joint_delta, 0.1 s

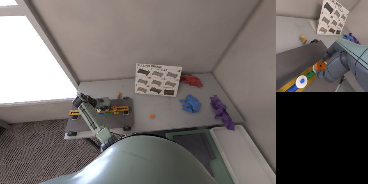R joints -52 23 79 -38 -104 91, 510 345 134, 1 1 -100, 67 -74 0, 15, tips 19 32 148, 21 79 150, 8 54 76, -13 52 68. Torso joints 836. Base. Head 10 53. Camera 103 12 948, 60 11 -80, 17 -98 0

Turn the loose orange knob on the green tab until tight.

R504552417516439630486t501503500i500498500m500500500r500499500 E499500
